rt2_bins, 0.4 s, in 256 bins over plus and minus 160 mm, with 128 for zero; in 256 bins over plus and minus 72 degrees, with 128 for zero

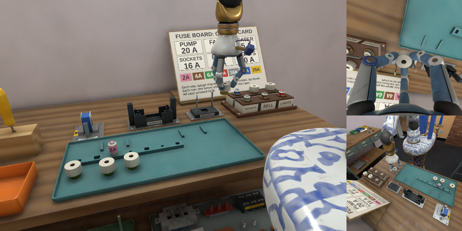R 530 64 147, -1 1 -100, 27 96 0, 31, tips 0 -24 146, 20 11 146, -20 12 146. Base. Camera -110 384 371, 88 -21 -43, -24 -97 -4

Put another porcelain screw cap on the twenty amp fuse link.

0 184 77 126 128 128 161 227 128 128 128 128 128 128 128 128 128 128 128 128
